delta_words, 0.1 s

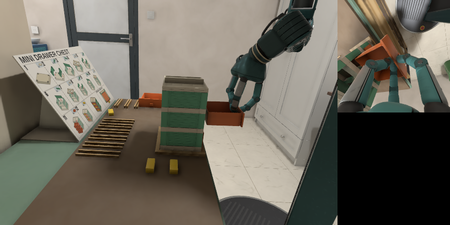R 212 205 565, -17 98 0, 47 9 -88, 2, tips 0 -6 152, 13 8 151, -6 3 152. Base. Camera 345, 2 38 93, 100 -5 0

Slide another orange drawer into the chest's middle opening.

R right 0 open 24t500524483i472484479m530483473 B500500500
